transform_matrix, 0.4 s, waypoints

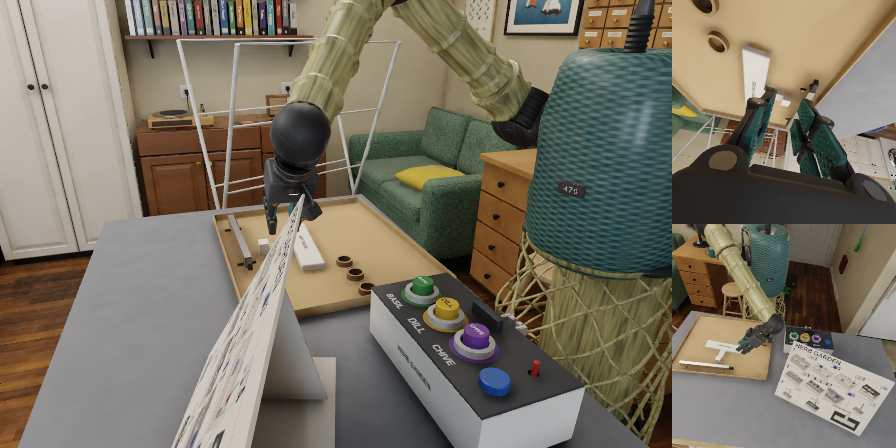R 796 -234 999, -17 -58 -80, 95 -32 3, 31. Base. Camera 1183 454 1317, -55 -74 -39, -80 60 0
matrix: 0.275 0.946 -0.172 0.796 0.748 -0.323 -0.579 -0.234 -0.603 0.031 -0.797 0.999; gripper: 0.031
base: 0.000 0.000 0.000

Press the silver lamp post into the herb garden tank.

matrix: 0.172 0.963 -0.209 0.820 0.628 -0.271 -0.730 -0.385 -0.759 -0.006 -0.651 0.937; gripper: 0.028
